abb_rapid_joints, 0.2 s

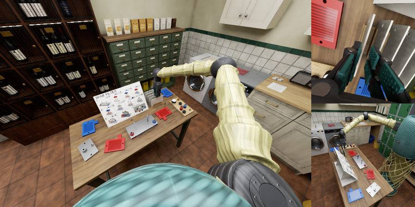R joints 100 43 57 80 103 67 -69, 865 -357 150, 0 0 -100, 98 19 0, 18. Torso joints 825. Base. Camera 126 -33 817, 66 -27 -70, -38 -92 0
MoveAbsJ [100.4,43.3,57.1,79.6,102.8,66.6,-69.2], vmax, fine, tool0;
g_MoveTo 17.7;
Set_torso [825.4];
Set_base [0.0,0.0,0.0];

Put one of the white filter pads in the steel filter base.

MoveAbsJ [100.2,43.3,57.1,79.5,102.7,66.3,-69.3], vmax, fine, tool0;
Set_base [0.1,0.0,0.0];
